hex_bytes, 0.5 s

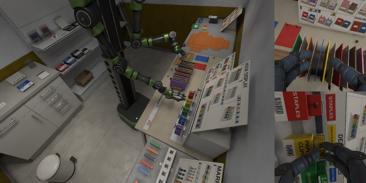R 274 843 586, 87 -7 -49, -6 -100 4, 6, tips 0 -9 144, 12 14 147, -12 13 148. L 366 779 1019, 60 76 -24, -37 0 -93, 36, tips 0 27 145, 12 -26 147, -12 -26 147. Base. Camera 996, -9 77 63, 99 12 0

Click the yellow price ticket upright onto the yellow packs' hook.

8047FF768800800800FFF80080080080080080080080080080780380E800800800B6B800800800800800800800800800805801801
